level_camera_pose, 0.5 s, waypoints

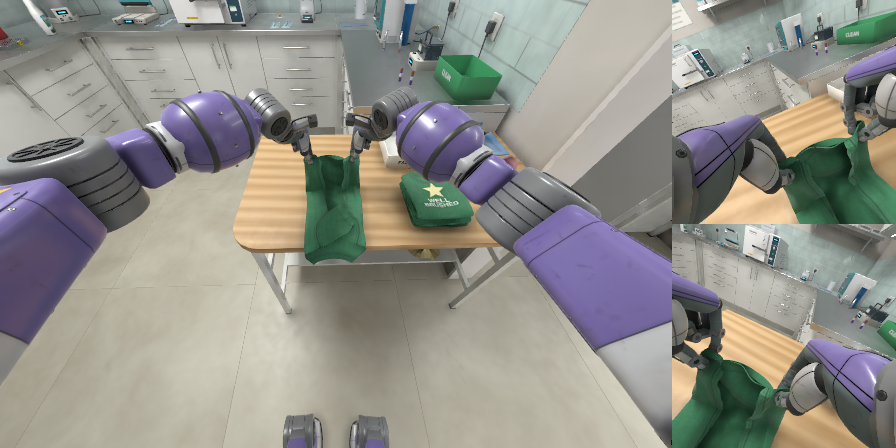R 50 389 555, -24 97 3, -4 -4 100, 0, tips 16 40 123, 17 55 124, 7 44 64, -10 43 57. L -75 390 548, 24 97 5, 4 4 -100, 0, tips 16 -38 123, 16 -55 125, 6 -45 65, -10 -43 58. Base. Head 0 52. Camera 1312, 0 78 62, 100 0 0
R513597389476597503496496600000t500500500i500500500m500500500r500500500 L481597387524597505504504400000t500500500i500500500m500500500r500500500 B500500500 E500500

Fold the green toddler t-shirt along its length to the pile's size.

R513593383476597504496494600000t499501499i500497499m500501499 L481593381524597507504506400000t500497499i500504499m500500499
